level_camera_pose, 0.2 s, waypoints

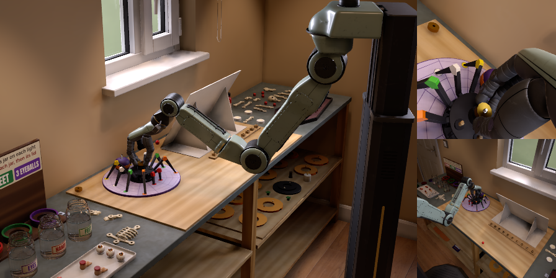R -243 895 2005, 0 100 -1, -91 0 40, 17, tips 19 37 148, 31 74 150, 8 74 150, -13 52 68. Base. Camera 979, 0 37 93, 100 -1 0
R439724751500600499409500540017t500500500i500500500m500500500r500500500 B500500500

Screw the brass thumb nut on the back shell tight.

R439724751501600500427500568002t501511497i499494498m500493497
